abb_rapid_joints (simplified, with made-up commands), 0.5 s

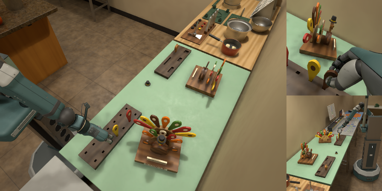R joints -98 36 110 -7 31, -54 587 122, -33 10 -94, 28 96 0, 17, tips 15 31 124, 21 63 125, 4 62 125. Torso joints 728. Base. Camera 224 863 920, -57 -19 -80, -33 94 1
MoveAbsJ [-98.1,35.7,110.1,-7.2,31.0], v10, fine, tool0;
g_MoveTo 16.6;
Set_thumb [15.0,30.6,123.9];
Set_index [21.2,62.9,125.2];
Set_middle [4.3,61.6,125.4];
Set_torso [728.2];
Set_base [0.0,0.0,0.0];

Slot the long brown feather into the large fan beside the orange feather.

g_MoveTo 2.5;
Set_thumb [15.1,35.4,124.0];
Set_index [21.2,54.0,125.3];
Set_middle [4.3,51.8,125.5];
Set_base [0.2,0.0,0.0];
